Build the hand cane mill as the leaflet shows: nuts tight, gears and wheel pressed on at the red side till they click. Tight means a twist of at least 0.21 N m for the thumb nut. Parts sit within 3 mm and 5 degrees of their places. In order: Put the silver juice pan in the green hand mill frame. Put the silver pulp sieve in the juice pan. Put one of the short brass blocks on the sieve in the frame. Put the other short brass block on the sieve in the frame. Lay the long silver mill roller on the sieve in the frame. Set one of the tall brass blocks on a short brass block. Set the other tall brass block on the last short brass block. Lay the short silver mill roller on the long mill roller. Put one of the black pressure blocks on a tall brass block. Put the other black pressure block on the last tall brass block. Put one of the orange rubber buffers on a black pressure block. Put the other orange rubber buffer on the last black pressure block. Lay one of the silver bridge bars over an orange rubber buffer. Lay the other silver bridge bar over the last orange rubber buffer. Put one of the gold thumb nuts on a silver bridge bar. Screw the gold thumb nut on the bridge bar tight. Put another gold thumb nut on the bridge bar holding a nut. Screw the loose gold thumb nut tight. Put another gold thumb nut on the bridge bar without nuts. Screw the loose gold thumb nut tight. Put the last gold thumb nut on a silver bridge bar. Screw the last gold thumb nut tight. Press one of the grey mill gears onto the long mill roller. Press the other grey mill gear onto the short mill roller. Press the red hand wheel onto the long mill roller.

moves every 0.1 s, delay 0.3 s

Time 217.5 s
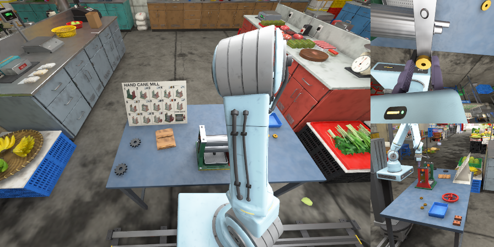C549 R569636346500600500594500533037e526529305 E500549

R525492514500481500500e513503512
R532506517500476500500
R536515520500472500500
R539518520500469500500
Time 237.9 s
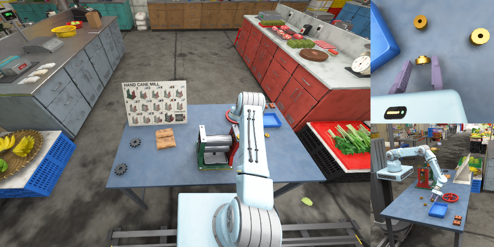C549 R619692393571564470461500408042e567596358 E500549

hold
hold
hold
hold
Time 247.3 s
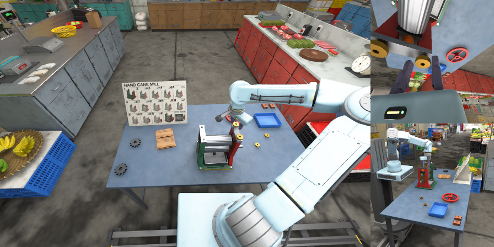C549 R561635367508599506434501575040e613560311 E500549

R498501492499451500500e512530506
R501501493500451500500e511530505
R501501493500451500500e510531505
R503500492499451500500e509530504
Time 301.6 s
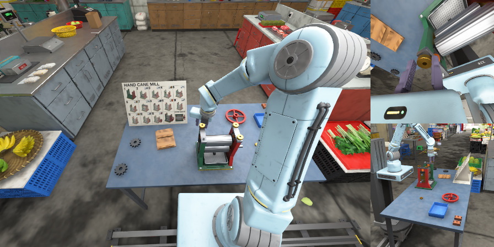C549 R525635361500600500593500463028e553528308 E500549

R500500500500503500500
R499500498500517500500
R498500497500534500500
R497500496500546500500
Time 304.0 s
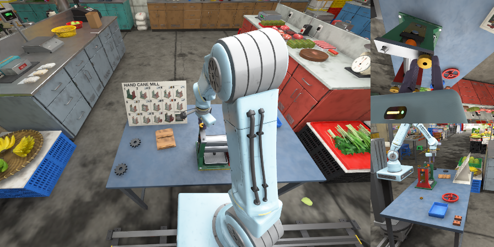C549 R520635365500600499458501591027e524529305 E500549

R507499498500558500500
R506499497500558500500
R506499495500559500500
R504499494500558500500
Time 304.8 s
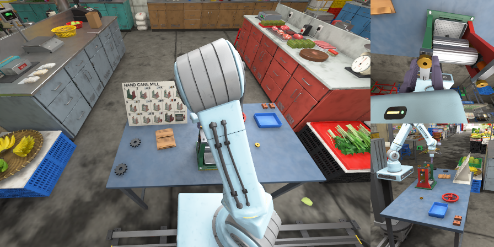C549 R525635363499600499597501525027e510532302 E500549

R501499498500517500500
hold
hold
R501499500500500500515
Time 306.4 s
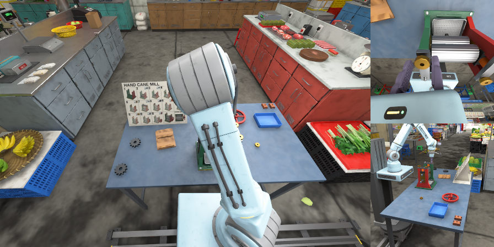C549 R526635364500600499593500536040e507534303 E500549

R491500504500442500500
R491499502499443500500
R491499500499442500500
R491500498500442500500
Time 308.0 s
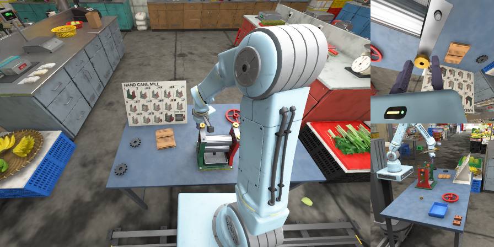C549 R518635359500600501423501436040e535526304 E500549

R508500499499447500500
R509500500500447500500
R509500502500447500500
R508500504500447500500
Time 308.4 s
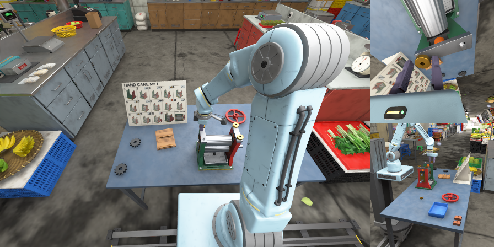C549 R521635358500600501493501400040e542526304 E500549

R506500506500449500500
R505501506500454500500
R504500505499461500500
R502500503499477500500
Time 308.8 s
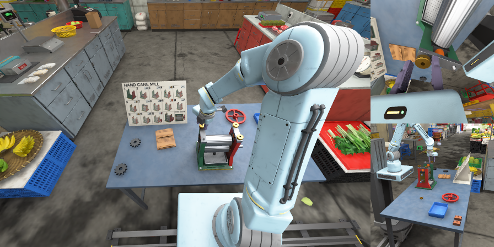C549 R524635359499600500566501425040e549526305 E500549

R500500501500493500500
hold
R500500500
hold
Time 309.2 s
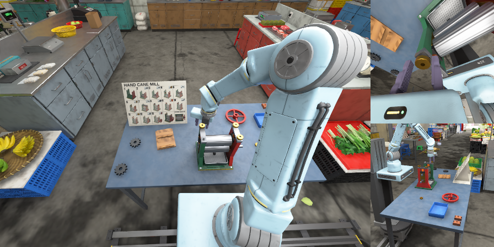C549 R526635360499600499593500463040e554528308 E500549

R498500500
R497500501500500500478
hold
hold
hold
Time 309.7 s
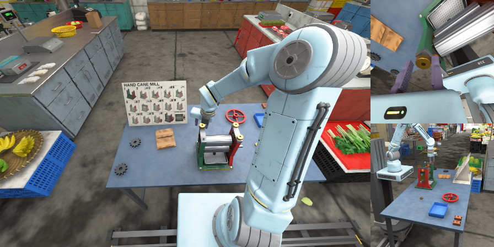C549 R525635361500600500593500463040e553528308 E500549

hold
hold
R500499499500504500500
R499499498500518500500
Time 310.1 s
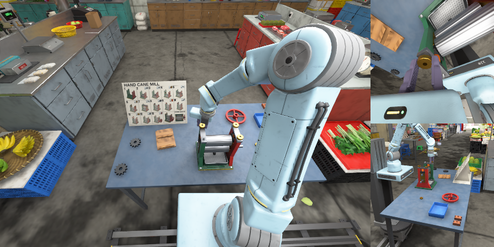C549 R525635361499600500593500463027e553528308 E500549

R498499496500533500500
R497500495500546500500
R496499496500553500500
R495499497500554500500
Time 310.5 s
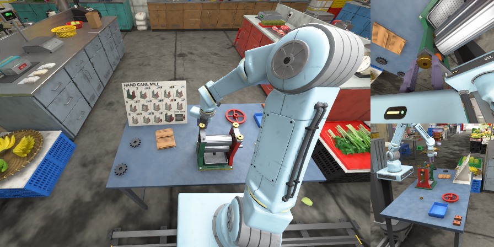C549 R525635360500600500585500447027e552528308 E500549

R494499498501553500500
R494499499501554500500
R494499500501554500500
R494499502501555500500
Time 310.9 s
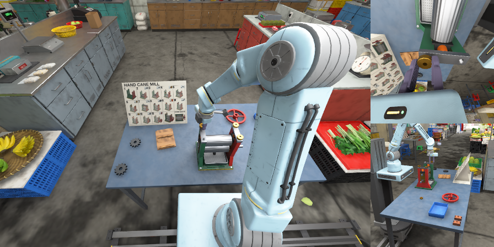C549 R523635359500600500524500403027e546527306 E500549

R494499503501556500500
R495499504501556500500
R496499505501556500500e482501499
R497499506501556500500e482502499
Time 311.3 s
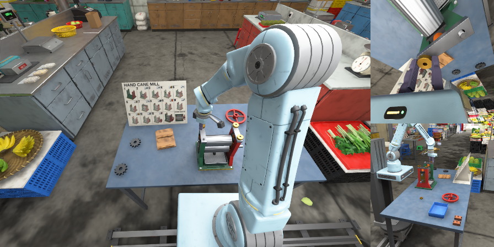C549 R520635359500600500445500416027e540526305 E500549

R499499507500556500500e484503500
R500499507500555500500
R501499507500556500500
R503499507500556500500
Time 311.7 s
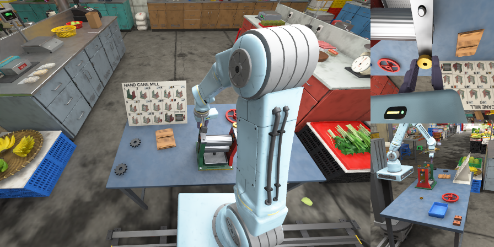C549 R518636361500600500401500485027e533527304 E500549

R504499506500555500500
R505499505500555500500
R506499504500556500500
R507499503500555500500
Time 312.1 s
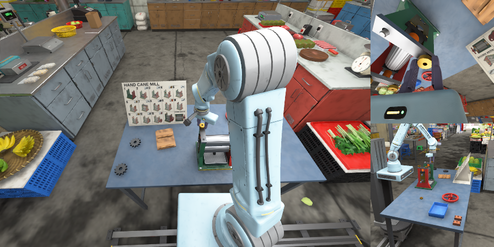C549 R519636364500600500422500563027e527528305 E500549

R508499501500555500500
R508499500500555500500
R507499498500556500500
R507499497500556500500
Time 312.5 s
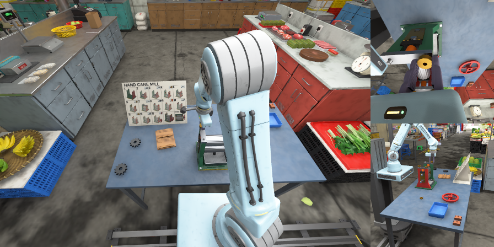C549 R521636366500600499494501600027e521530305 E500549

R506499496500556499500
R505499495500555499500
R504499494500556500500
R503499493500556500500
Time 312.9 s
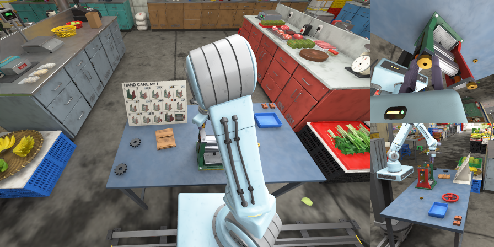C549 R524636365500600499570501572027e514531304 E500549

R502499493500554500500
R500499494500548500500
R500499495500539500500e467517495
R500499497500523500500e474515497
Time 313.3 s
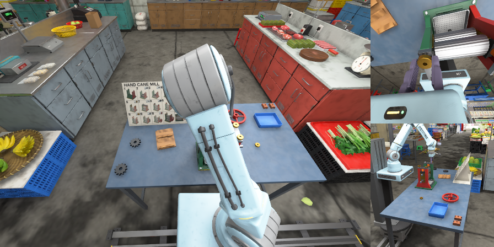C549 R525636362499600500600501496027e505534301 E500549

hold
hold
R501499499500499499514
R501499499500499499513
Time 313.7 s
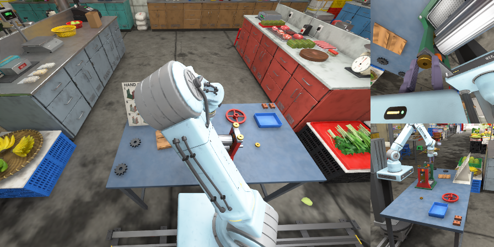C549 R525636360499600500587501451027e494540300 E500549

hold
hold
R501500501500497500500
R503500502500483500500
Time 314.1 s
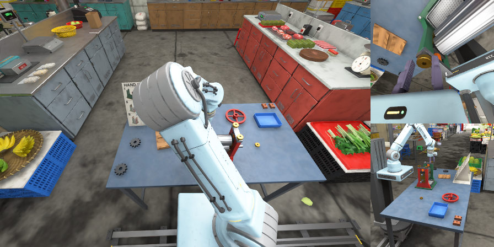C549 R525635360500600500587500451040e493540300 E500549

R504500504500467500500
R503500506500454500500
R501500508499445500500
R499500509499442500500
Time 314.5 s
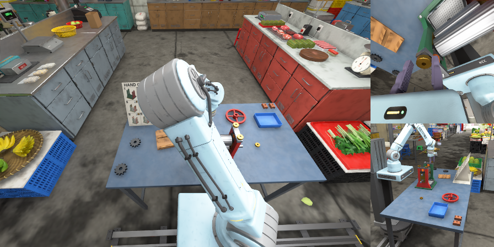C549 R526635361500600500594500467040e495539300 E500549

R496500510500442500500
R494500508500443500500
R493500506500442500500
R492500505500441500500
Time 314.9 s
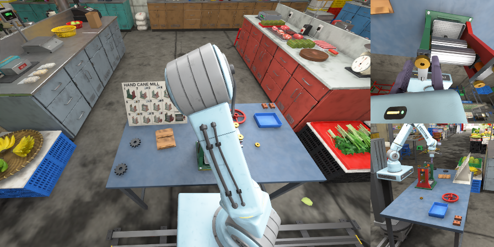C549 R526635364500600499589500546040e506534303 E500549

R491499503499442500500
R490500501499443500500
R491500499500443500500
R492500496500442500500
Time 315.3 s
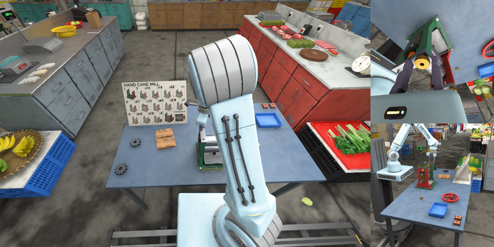C549 R522635367501600500522500598040e515532305 E500549

R492500495500442500500
R493500494500442500500
R495500492500443500500
R497500490499442500500
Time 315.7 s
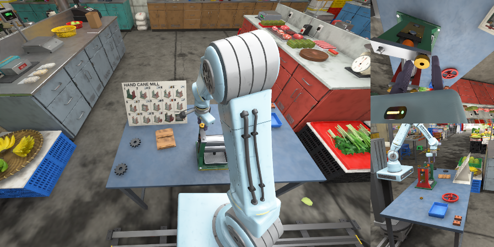C549 R519635366501600500439500579040e522530305 E500549

R499500490500442499500
R501500491500442500500
R502500491500442500500
R505500492500443500500
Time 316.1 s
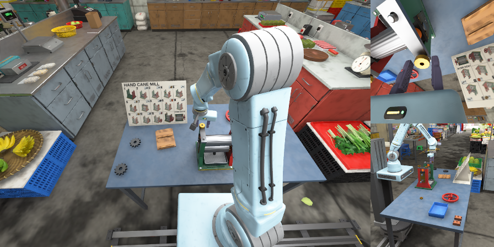C549 R517635363500600500400500505040e528528305 E500549

R506500493500444500500
R507500495500446500500
R508500497500447500500
R509500498500447500500
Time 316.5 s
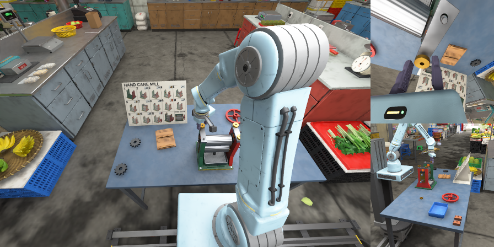C549 R518635359500600501431500427040e535526304 E500549

R509500499500447500500
R508500501500448500500
R508500503500447500500
R507500505500449500500
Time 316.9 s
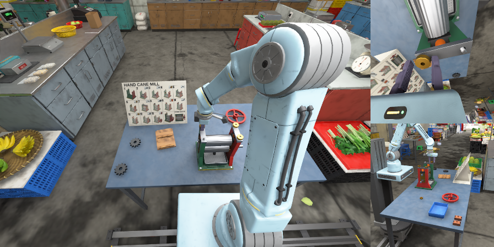C549 R522635358499600500505500400040e542526304 E500549

R506500505500455500500
R504500505500464500500
R502500502500482500500
R500500501500494500500
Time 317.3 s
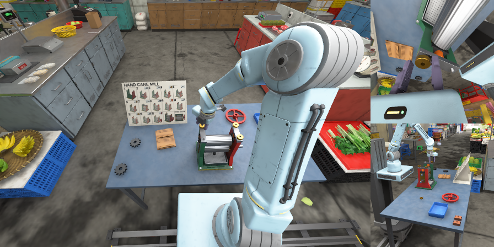C549 R525635359499600500573501431040e549527306 E500549

hold
hold
R498501501
R496501501500501500478
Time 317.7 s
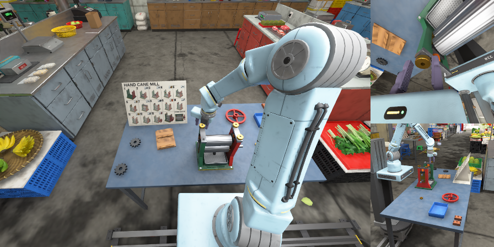C549 R526635360499600500588501452040e552527307 E500549

R497500501
hold
hold
hold
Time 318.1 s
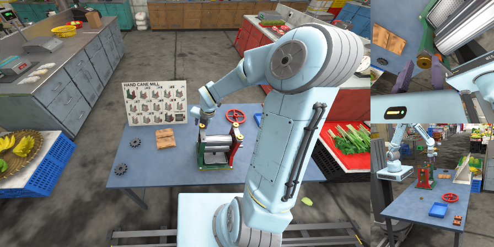C549 R525636360499600500587501451035e551528307 E500549

hold
R500500500500503500500
R499500498500517500500
R497500497500533500500
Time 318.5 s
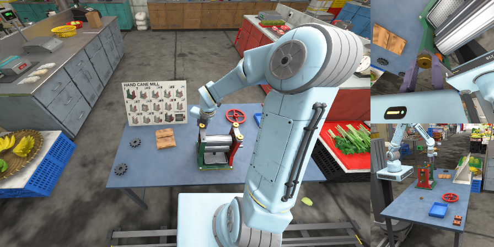C549 R525636360499600500587501451027e551528308 E500549

R496500496500545500500
R495500497500552500500
R494500498500554500500
R493500499500555500500e481498495
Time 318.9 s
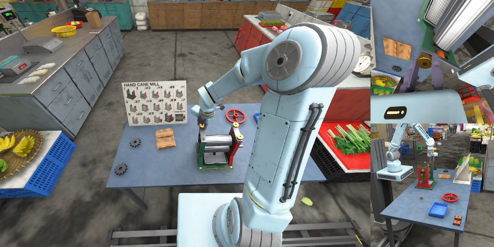C549 R524636360499600500565500424027e549527307 E500549

R493500500500555500500e481498496
R493500501500555500500
R494500503501555500500
R495500504501555500500
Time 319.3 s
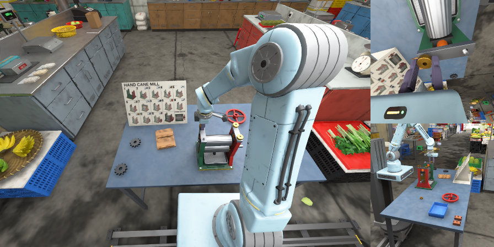C549 R521636359500600500490500401027e542526305 E500549

R496500505500557500500
R497499506500557500500
R498499506500558500500
R499499507500558500500
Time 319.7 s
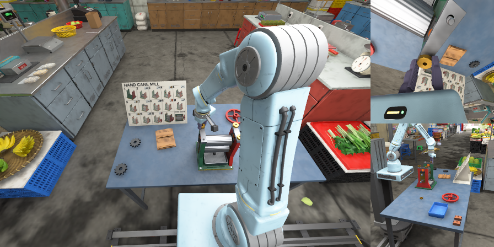C549 R519636360500600500420500440027e535527304 E500549

R501499507500558500500
R502499506500558500500
R503499506500557500500
R505499505500558500500
